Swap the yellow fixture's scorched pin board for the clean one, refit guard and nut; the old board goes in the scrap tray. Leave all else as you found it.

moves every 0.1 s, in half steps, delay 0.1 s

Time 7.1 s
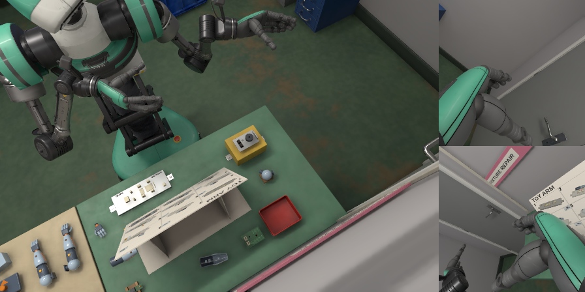C566 R441660366588509547545517412096t515488623i521606624m504606625r487607622l472604602e341721349 L537658407583508444444496417096t515512623i521394624m504394625r487393622l472396602e464730447

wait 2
Li501500500r500511501l500502501
Li502500500m501500500r500542494l502524507
Lm502500500r502564467l506554496
Lr503552448l507561468
Li501500500l504538454
Ll502512463
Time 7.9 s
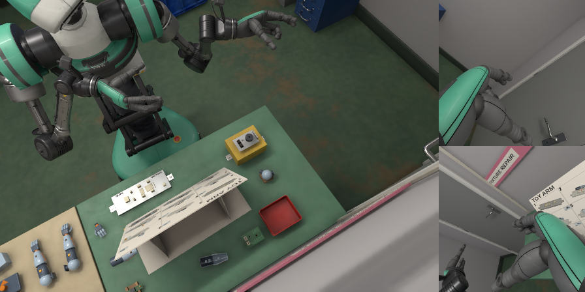C566 R441660366588509547545517412096t515488623i521606624m504606625r487607622l472604602e341721349 L537658407583508444444496417096t515512623i523394624m506394625r489457592l477449598e464730447

Ll500500483
Lr500499495
Rm500498500 Ll500500498
Ri498500500m500481499r500489501l500498501
Ri496500500m500456485r500458494l502476507
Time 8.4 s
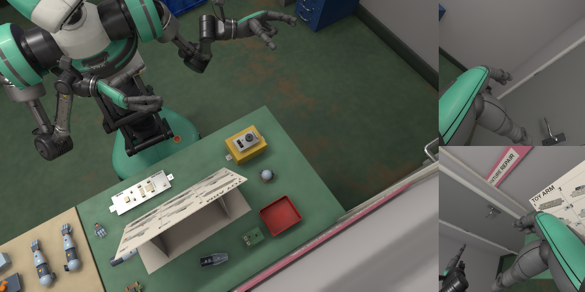C566 R441660366588509547545517412096t515488623i521606624m504606625r487607622l472604602e341721349 L537658407583508444444496417096t515512623i524395624m506394625r490460567l478461560e464730447

Ri495500500m502444462r502436467l506446496
Rm502458456r503449447l507439468
Ri498500500m502482468r502476456l504462454
Rl502488463
Rm500499494l500500483
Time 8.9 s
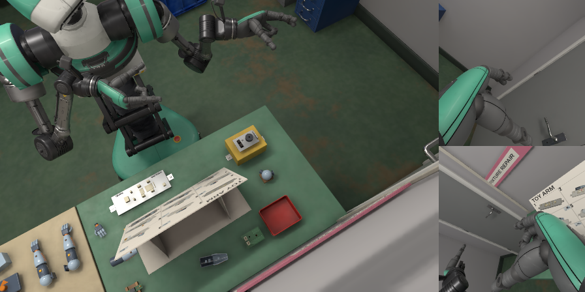C566 R441660366588509547545517412071t515488623i516604624m506544582r490540575l478539577e341721349 L537658407583508444444496417096t515512623i524395624m506394625r490460567l478461560e464730447

Ri500499500m500500496r500501495 Li500502501
R499498498498500504500t500506501i500494501 L502498499503502500500t500494501i500509501m500506500
R496498495496500508500t500511501i499489501m500500498 L503498497506506500500t500489501i500514501m500512500
R486502486491500518500t500512501i499485501r500500499 L508496494513514502500t500489501i500512500m500512500
R470506470486500530500t500513500i500486500 L508496488519524504500t500487500i500510499m500512500
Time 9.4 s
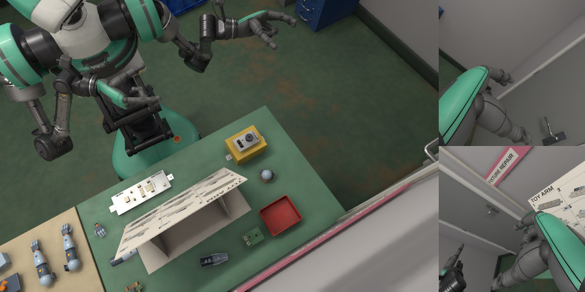C566 R441660366587512547545517412063t515493624i515599625m506544575r490541566l478539560e341720348 L537658407582510443443498418090t515507624i524404626m506400625r490460567l478461560e464729447

R450512453481500537500t500513500i500487500 L509494479528534505500t500487500i500511500m500512500
R434520440480500538500t500513500i500488500 L510494468534542506500t500487500i500512500m500512500e533478524
R423526434483502535500t500513500i500494500 L508492459536546506500t500487500i500513500m500512500e543468524
R420528434485502531500t500505500i500495500 L505492454538548505500t500489500i500506500m501512500e550462518
R420532434485500529500t500503500i500497500 L504492449538548505500t500491500i500505500m501505500
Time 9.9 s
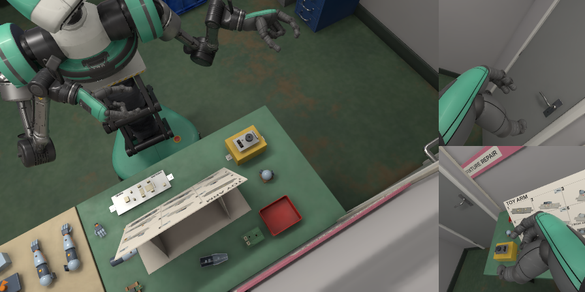C566 R427665353579544542539516410033t515513624i515579625m506544574r490540566l478539560e332710338 L539658399560530426420513441052t515487624i524422625m506419625r490460567l478461560e471724452

R419534432486500527500t500502500i500497500 L503494445538550505500t500498500i500503500m500505500
R419532432485502526500t500499500i500499500 L501494442538550505500t500498500
R420532434487502524500t501513498i502486498m500500499r500500498l501501498 L498496442538550505500t501488498i499507499m499508498r500500498l501500499
R422532435487502524500t500502500i500499500m501500500r500499500l501501500 L497494440538550505500t500498500i500501500m500501500r500500499
R422532435487502524500t501512498i501490498m500500499r500500499l501500499 L498496442538550505500t501489498i500505499m500505499r500500499
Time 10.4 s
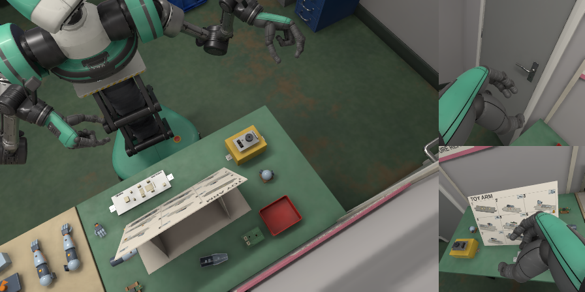C566 R405675336566567534535513407026t515518624i516574625m506543574r490540566l478539560e312707338 L538658384523559423403521488034t515478624i523429625m506428625r490460566l479461560e485711453

R420532434485502526500t499496501i499507501m500500501r500500501l500500501 L498496444537550503500t499505501i501497501m500497501r500500501
R420534434485502526500 L497496447538552502500l500500501
R422534435484502527500i499507501 L498496452538550502500
R423532434482504528500t500497500 L499498459535548502500t500503500i500499500
R431528440480506532500 L500498469533544501500
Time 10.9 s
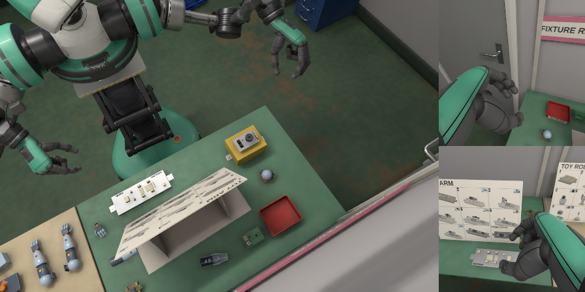C566 R383685318549584524531509405024t515520624i515575625m506543574r490540566l479539560e294703344 L536658371489583446409513539034t515477624i524428626m506428625r490460566l479461560e498689453

R445524450480506532500 L501498476527538501500
R463514466482506528500 L503498485520528499500
R482506481488504520500 L502500490513518500500
R493500495492502512500 L500500494507510499500
hold
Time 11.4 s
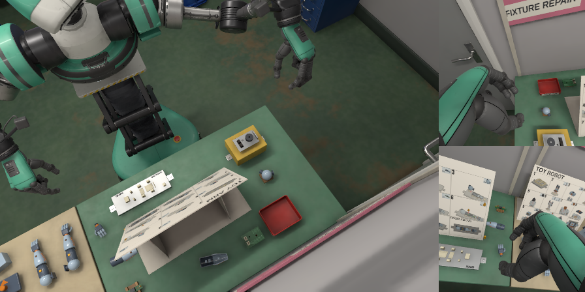C566 R370690306527596508526501403026t515518624i515575625m506543574r490540566l479539560e286696346 L535658366475592471425501566036t515479624i524428626m506428625r490460566l479461560e501677444

hold
hold
Lt500502500i500497500m500501499
Lt500509502i498489502m500510494
Lt500521501i495477501m499522478
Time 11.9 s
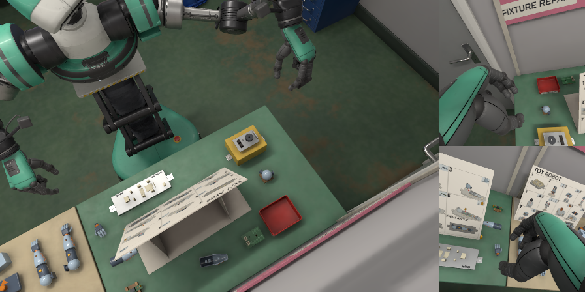C566 R370690306525597506525500403026t515518624i515575625m506543574r490540566l479539560e286696345 L535658366475593472426500567037t515479624i524426626m506428625r490460566l479461560e501677443

Lt500528499i495472498m500526460
Lt501525497i494478496m501516461
Li495488497m501505476
Lt500506499m500503491
Lm500501494
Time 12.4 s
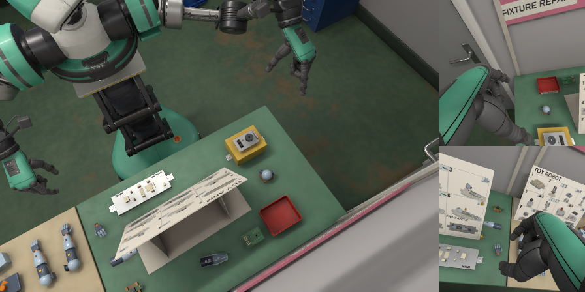C566 R370690306525597506525500403026t515518624i515575625m506543574r490540566l479539560e286696345 L535658366475593472426500567072t516511623i516394624m506455579r490460566l479461560e501677443

hold
B500501499
B502507497
B504517494
B507528490
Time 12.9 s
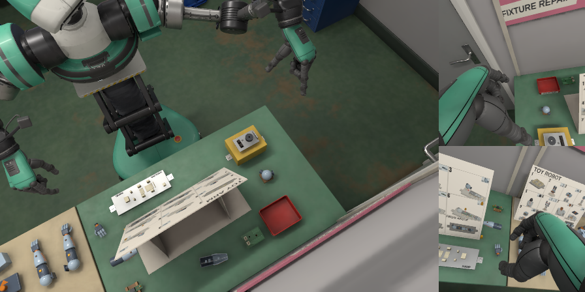C566 R370690306525597506525500403026t515518624i515575625m506543574r490540566l479539560e287696346 L536657365475593472427501568072t515512623i515394624m506456574r490460566l479461560e502677443

B509538487
L511504504 B512546484
B514553481
B516558478
B517563477
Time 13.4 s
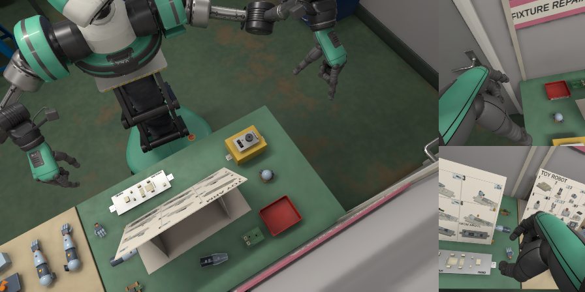C566 R387690311525597505519500402026t515518624i515575625m506543574r490540566l479539560e304696355 L556658361473593474430500572072t515512623i515394624m506456574r490460566l479461560e523677441

B518566476
B518567475
B518567475
B517565476
B516562478
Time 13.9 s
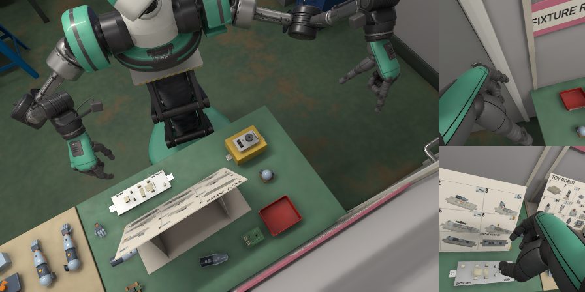C566 R412690317526597503510500401026t515518624i515575625m506543574r490540566l479539560e332696368 L585658351471593476437500578072t515512623i515394624m506456574r490460566l479461560e559677434

B515557480
B513551482
B511542484
B508534487
B506524491
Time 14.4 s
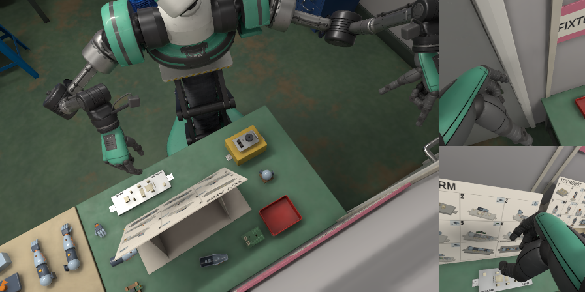C566 R432690320525597501504500400026t515518624i515575625m506543574r490540566l479539560e357696376 L607658343469593478443500582072t515512623i515394624m506456574r490460566l479461560e588677426

B503514495
hold
hold
L493496501
hold
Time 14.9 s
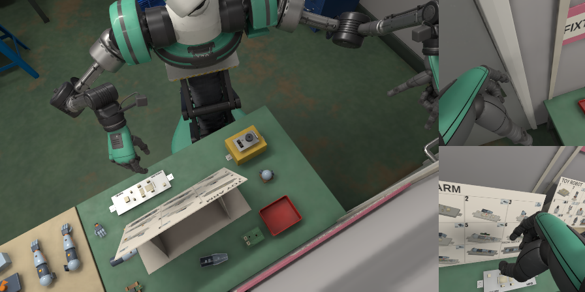C566 R434690321526597500502500400026t515518624i515575625m506543574r490540566l479539560e363696378 L609658341469593479444500583072t515512623i515394624m506456574r490460566l479461560e594677424

hold
hold
L497498500
L485496494500498497500
L471494488500496494500e500494497
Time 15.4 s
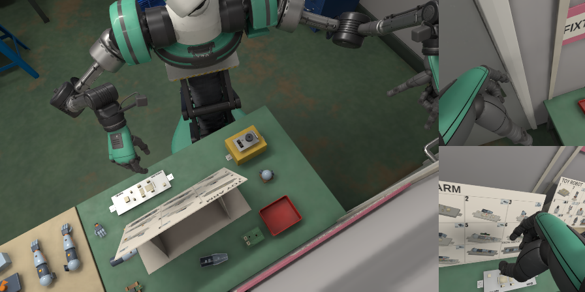C566 R435690321526597501502500400026t515518624i515575625m506543574r490540566l479539560e363696378 L609658341469593479443500582072t515512623i515394624m506456574r490460566l479461560e594677424

L458494481502494493500e501490502
L444496477501494492500e503484500
L428502474501492492500e503482500
L414508473499490490500e503478500
L403518475499490490500e503478503
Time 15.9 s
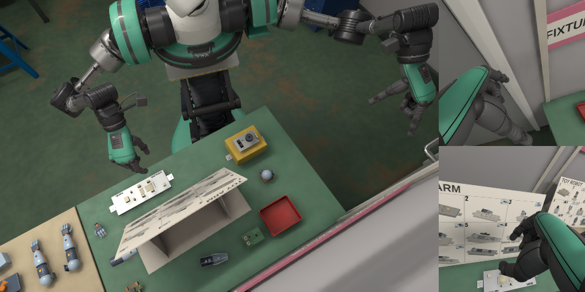C566 R435690321526597501502500400026t515518624i515575625m506543574r490540566l479539560e362696378 L595658335478595478438504579072t515512623i515394624m506456574r490460566l479461560e595674424

L397532480498492491500e503480503
L393546488498494494500e504480507
L392560497499494496500e504480507
L394568508499494498500e503476510
L400576518e503482510
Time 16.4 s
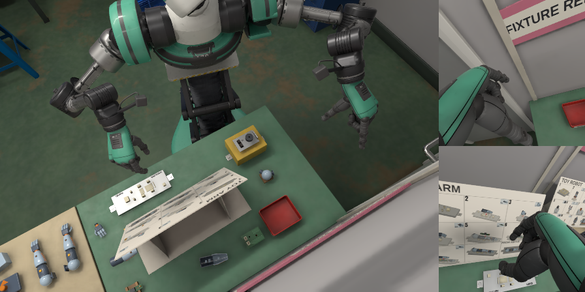C566 R434690321526597501502500400026t515518624i515575625m506543574r490540566l479539560e362696378 L568669331486596476433509574072t515512623i515394624m506456574r490460566l479461560e595668425

L409580532501496504500e502488509
L420580539504496507500e503490510
L430574541503498510500e501488510
L441566542503498510500e502488512
L452554543505498509500e502494509
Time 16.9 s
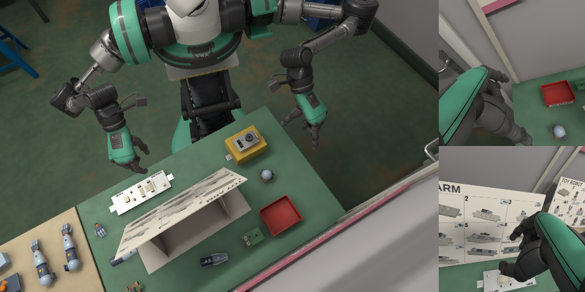C566 R434690321526597501502500400026t515518624i515575625m506543574r490540566l479539560e363696378 L546690339482595476431505572072t515512623i515394624m506456574r490460566l479461560e596665427

L464542535504498507500e501494507
L477528525504500505500e501498504
L488514513503500503500e500496503
hold
hold
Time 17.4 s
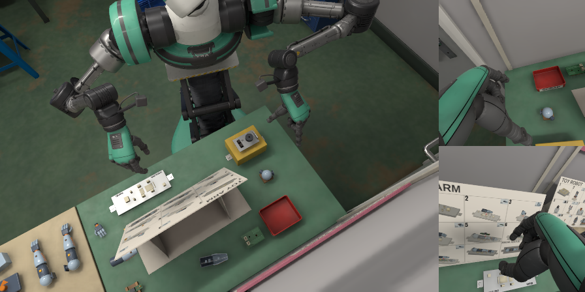C566 R434690321526597501502500400026t515518624i515575625m506543574r490540566l479539560e363696378 L539698346478595478429500571072t515512623i515394624m506456574r490460566l479461560e596664429

hold
hold
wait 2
L498498501
hold
L500498500
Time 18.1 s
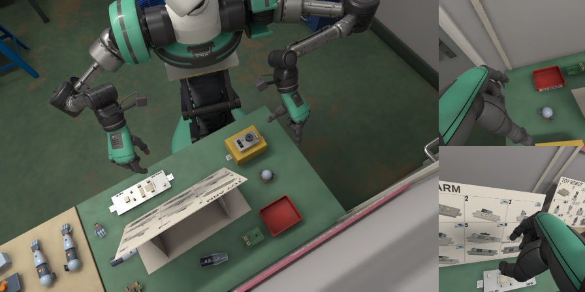C566 R434690321526597501502500400026t515518624i515575625m506543574r490540566l479539560e362696379 L538698346478595478430500571072t515512623i515394624m506456574r490460566l479461560e596663429

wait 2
L500504494497502503500t500495501i500501500
L500510487495506507500t500490501i500506502
L501522470494508508500t500485501i500512502
L501534452494508508500t500487500i500516501
L500548435494508508500t500489500i500512500
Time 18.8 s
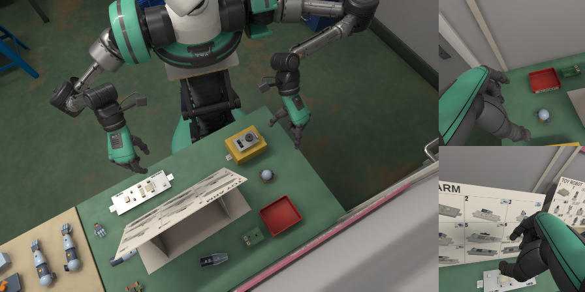C566 R434690321526597500502500400026t515518624i515575625m506543574r490540566l479539560e362696379 L539700343474594476432500573059t515502624i515400625m506456574r490460566l479461560e596664430

L498558420492508509500t500488500i500510500
L499562415492508509500t500487500i500511500
L496562414494508508500t500494500i500512500e484522450
L494562416494506508500t500497500i500504500e480522446
L493562414492506506500t500498500i500504500e476526444
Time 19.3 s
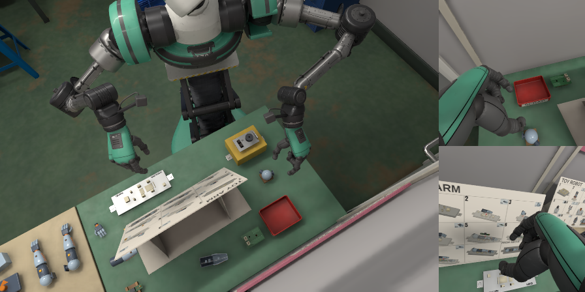C566 R435690321526597500502500400026t515518624i515575625m506543574r490540566l479539560e362696379 L538714323465590474438498578031t515484624i515421626m506456574r490460566l479461560e594670421

L492562413492506506500e472528442
L489560412492506506500t500496499i500507499r500500499l500500499
L487562414494506508500t501482497i502520496m500500497r500500497l500500498
L486562415494506508500t500499500i500499500m500501500r499500500l500499500
L480562417492506506500t500504501m500500501r500500501l500500501
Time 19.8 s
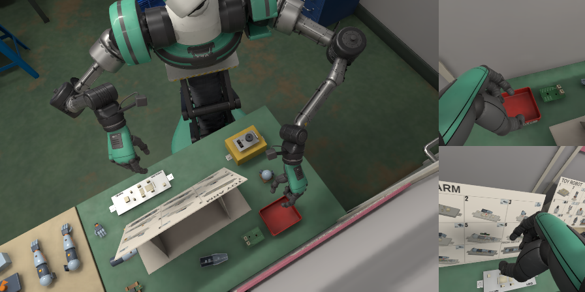C566 R434690321526597500502500400026t515518624i515575625m506543574r490540566l479539560e363696378 L536731300458586472443498582019t515478624i516431625m506456573r490460565l479461559e586678406

L475558421491506508500l500500501
L473550431491506508500
L474540444492506506500e452520459
L478526464494504505500
L483514480495502504500
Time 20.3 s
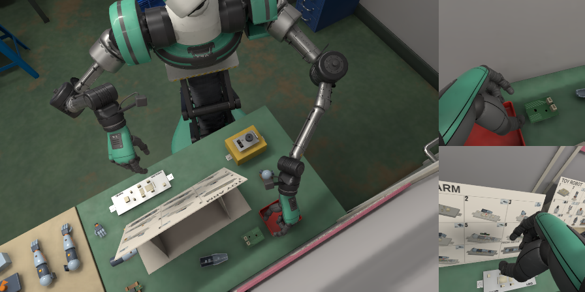C566 R434690321526597501502500400026t515518624i515575625m506543574r490540566l479539560e363696378 L530745281450581470448500585026t515481625i515424625m506456574r490460566l478461560e573686392

L491506492
hold
L499498498500500500500
hold
hold
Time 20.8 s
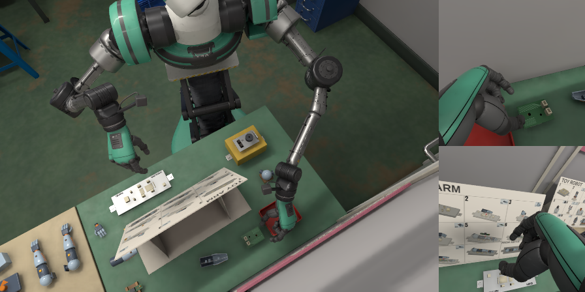C566 R434690321526597501502500400026t515518624i515575625m506543574r490540566l479539560e362696378 L527747278448580469449500586026t515482625i515424625m506456574r490460566l478461560e570687390

L493502498
L482504494
L467510486
L455514481
L449518480
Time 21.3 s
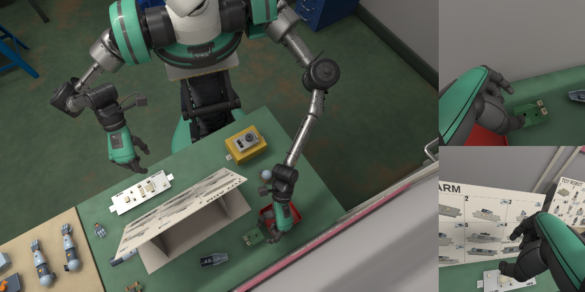C566 R435690321526597501502500400026t515518624i515575625m506543574r490540566l479539560e363696378 L524748276448580469449500586026t515482625i515424625m506456574r490460566l478461560e568688388

L452520480
L460524484
L468526487
L479524491e471506488
L488516495
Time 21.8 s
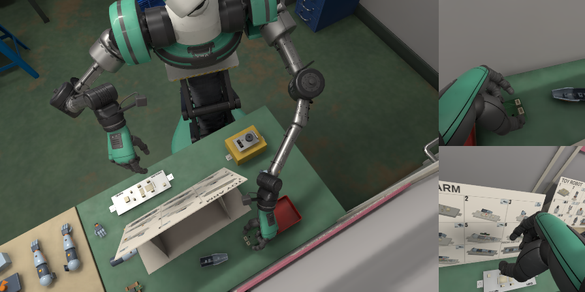C566 R434690321526597501502500400026t515518624i515575625m506543574r490540566l479539560e363696378 L512754272448580470449500586026t515482625i515424625m506456574r490460566l478461560e557693383

L496506498
hold
hold
Lt500495500i500503500
L500500500t500493500i500505500
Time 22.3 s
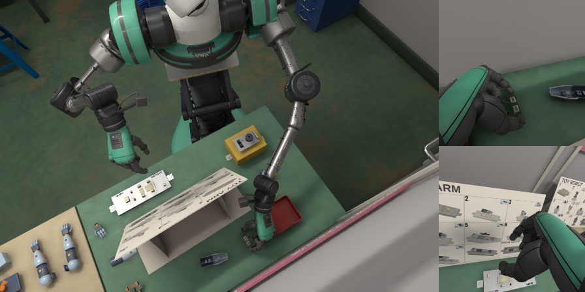C566 R434690321526597501502500400026t515518624i515575625m506543574r490540566l479539560e363696378 L511757271448580469449500586026t515482625i515424625m506456574r490460566l478461560e554693382

Li500505500
Lt500495500i500505500
Lt500495500i500505500
Lt500495500i500505500
Lt500497499i500503499
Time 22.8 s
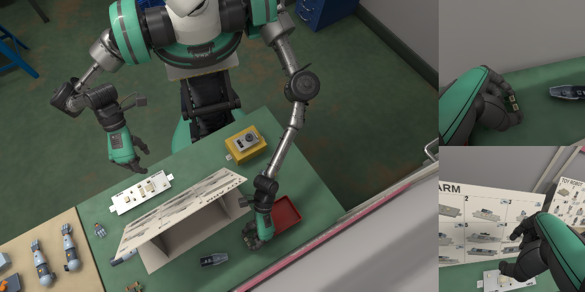C566 R434690321526597501502500400026t515518624i515575625m506543574r490540566l479539560e363696378 L511757271448580469449500586016t515474625i515430626m506456574r490460566l478461560e554693382

Lt501492498i501507498m500500498r500500498l500500498
Lt501488496i501512497m500500497r500500497l501500497
Lt501487496m500500497
Lt501486496i501513497m500500497r500500497l501499497
Lm500500497r500500497
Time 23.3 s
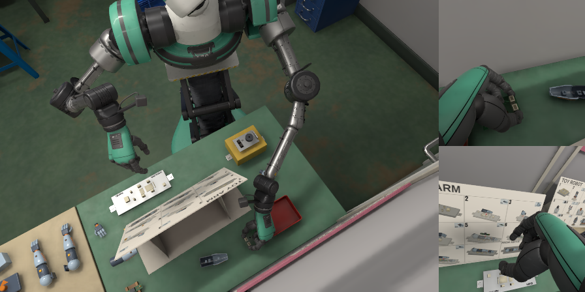C566 R434690321526597501502500400026t515518624i515575625m506543574r490540566l479539560e363696378 L511757271448580469449500586015t515474624i515432625m506456571r490460563l479461557e554693382

Lt502485496i502513497m500500497l501500498
Lm500500497r500500497l500500498
Lt502484496i502514497m500500497l500500498
Lt501488497i501510497
Lt500496499i500503499m500500501r500500501l500500501
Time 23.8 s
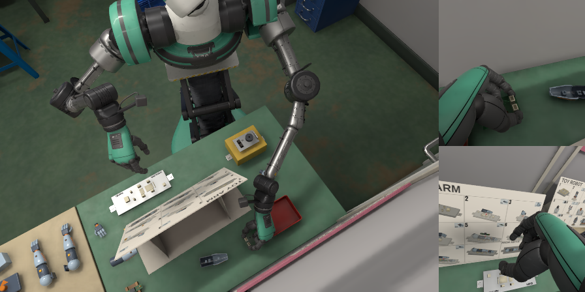C566 R434690321526597501502500400026t515518624i515575625m506543574r490540566l479539560e363696378 L511757271448580469449500586015t515474624i516432625m506456567r491460559l479460553e554693382

Lt500501500i500499500m500500502
Li500498500
Lt500502500i500498500
Lt500503500i500497500
Lt500504500i500498500m500500501r500500501l501500501
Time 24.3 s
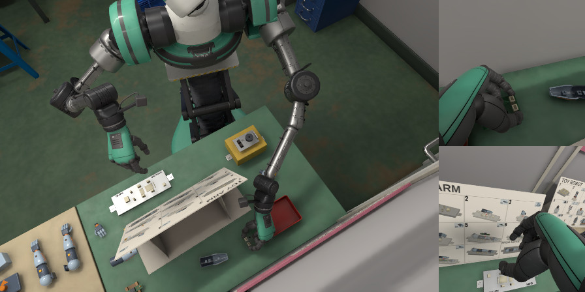C566 R434690321526597501502500400026t515518624i515575625m506543574r490540566l479539560e363696378 L511757271448580469449500586017t515475624i516429625m506456568r491460561l479460555e554693382

Lm500500503r500500502l501501502
Lm500500504r500499503l500501504
L504498502500496500500m500500504r499499503
L507498505500494500500t501496500i500502500m500500504r499500504l500500503
Lt501495500i500504500m500500502
